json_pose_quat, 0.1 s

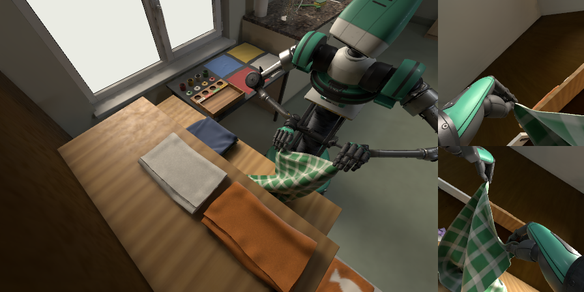R 492 -26 162, 90 20 -39, 38 7 92, 0, tips 16 52 123, 22 63 126, 3 45 124, -13 47 121, -28 49 109. L 568 187 364, 100 -6 1, 2 22 -98, 0, tips 13 -49 122, 22 -52 126, 2 -50 127, -12 -47 122, -28 -49 109. Base. Camera 1048 151 949, -39 -43 -81, -68 73 -6
{"right": {"position": [0.492, -0.026, 0.162], "rotation": [0.340, 0.526, 0.647, 0.435], "gripper": 0.000, "thumb": [0.016, 0.052, 0.123], "index": [0.022, 0.063, 0.126], "middle": [0.003, 0.045, 0.124], "ring": [-0.013, 0.047, 0.121], "little": [-0.028, 0.049, 0.109]}, "left": {"position": [0.568, 0.187, 0.364], "rotation": [0.539, -0.424, 0.564, -0.461], "gripper": 0.000, "thumb": [0.013, -0.049, 0.122], "index": [0.022, -0.052, 0.126], "middle": [0.002, -0.050, 0.127], "ring": [-0.012, -0.047, 0.122], "little": [-0.028, -0.049, 0.109]}, "base": [0.000, 0.000, 0.000]}

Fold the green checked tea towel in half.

{"right": {"position": [0.498, -0.039, 0.187], "rotation": [0.331, 0.511, 0.659, 0.442], "thumb": [0.018, 0.067, 0.116], "index": [0.020, 0.049, 0.121], "middle": [0.005, 0.040, 0.122], "ring": [-0.013, 0.047, 0.122]}, "left": {"position": [0.568, 0.188, 0.375], "rotation": [0.539, -0.424, 0.563, -0.461], "thumb": [0.017, -0.062, 0.116], "index": [0.020, -0.037, 0.120], "middle": [0.005, -0.041, 0.122], "little": [-0.028, -0.050, 0.109]}}
